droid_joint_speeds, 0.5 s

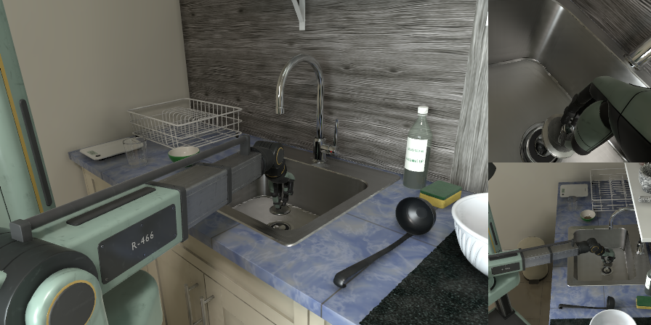R joints -65 84 143 143 1 -47 -2, 372 726 90, 0 0 -100, 41 91 0, 11, tips 15 33 124, 24 59 125, 5 60 125, -10 42 56. Torso joints 563. Camera 340 -344 637, -6 93 -35, 100 5 -6

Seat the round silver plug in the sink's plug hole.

[-0.01, -0.08, 0.002, 0.002, 0.00, 0.08, 0.01, 1.00, 0.000, 0.000, 0.000, 0.000, 0.000, 0.000, 0.000, 0.000, 0.000, 0.000, 0.000, 0.000, 0.000]
